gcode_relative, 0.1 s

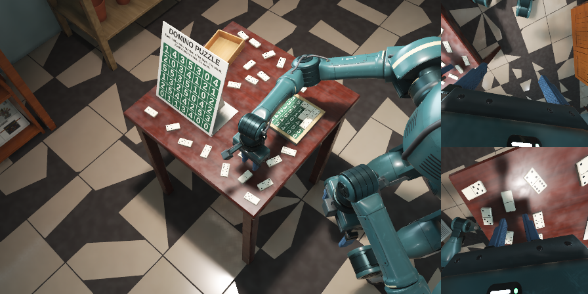R 536 -157 776, 0 0 -100, 56 -83 0, 34. L 395 131 960, 0 0 -100, 0 100 0, 110. Base. Camera 690 407 1879, -6 -50 -86, -98 18 -4

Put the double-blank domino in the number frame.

T1 G91 G1 X7.0 Y9.4 Z-3.2 A0.0 B0.1 C-0.5 S33.8
